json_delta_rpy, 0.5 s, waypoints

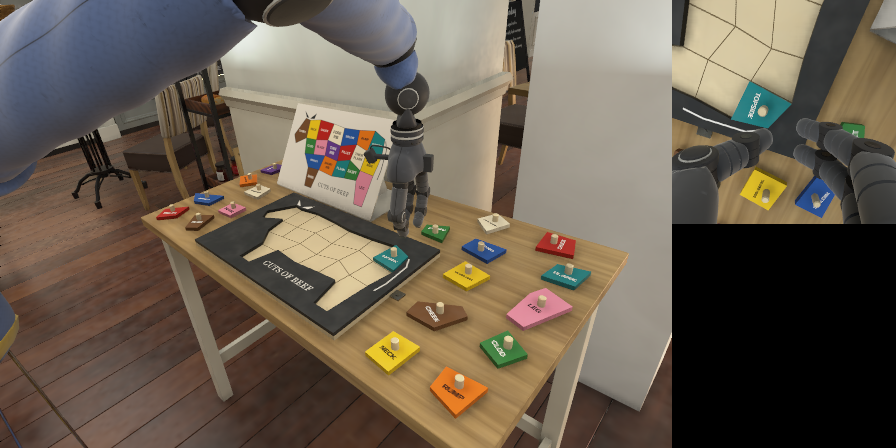R 281 -914 90, 3 1 -100, 84 -54 2, 24, tips 0 -24 177, 15 23 178, -15 22 178. Base. Camera -460 -751 529, 87 -2 -49, -8 -99 -10

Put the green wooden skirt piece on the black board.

{"arm": {"position": {"x": 67.5, "y": -85.6, "z": -22.0}, "rotation": {"roll": -0.5, "pitch": 1.3, "yaw": 1.3}, "thumb": {"thumb_x": 0.0, "thumb_y": 0.1, "thumb_z": 0.0}, "index": {"index_x": 0.0, "index_y": -0.1, "index_z": 0.5}, "middle": {"middle_x": 0.0, "middle_y": -0.3, "middle_z": 0.1}}, "base": {"forward": -0.1, "left": 0.1, "turn_left": 0.0}}
